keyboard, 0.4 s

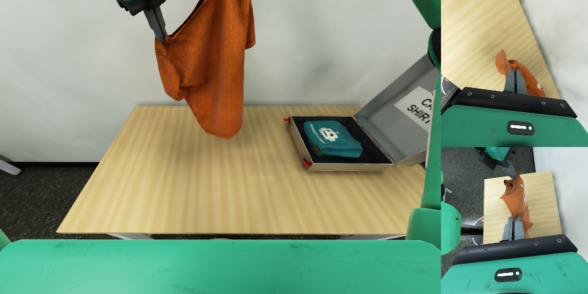R 38 25 474, -64 76 -5, -8 0 100, 3. L -154 107 468, 0 93 37, 67 -28 69, 3. Base. Head 0 50. Camera 580, 0 77 64, 100 0 0

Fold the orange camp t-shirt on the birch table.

R> x3 L> z3
